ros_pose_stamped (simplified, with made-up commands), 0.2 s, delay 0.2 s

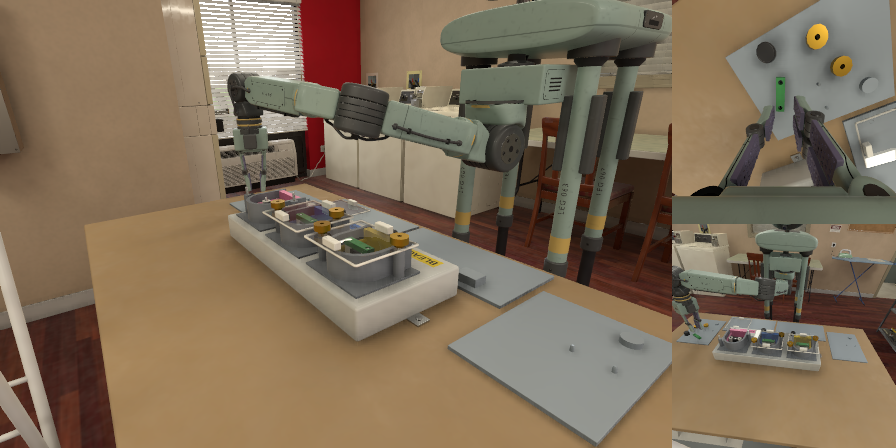R 638 -433 67, 0 0 -100, -87 49 0, 24. Base. Camera 1073 501 309, -56 -75 -34, -79 61 -3
pose: {position: {x: 0.6382, y: -0.4326, z: 0.0669}, orientation: {x: -0.504, y: 0.864, z: -0.001, w: 0.001}}
gripper: {position: 0.0241}
base: {forward: 0.0000, left: 0.0000, turn_left: 0.000}

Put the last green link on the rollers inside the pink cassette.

pose: {position: {x: 0.6350, y: -0.4447, z: 0.0597}, orientation: {x: -0.489, y: 0.872, z: -0.003, w: 0.002}}
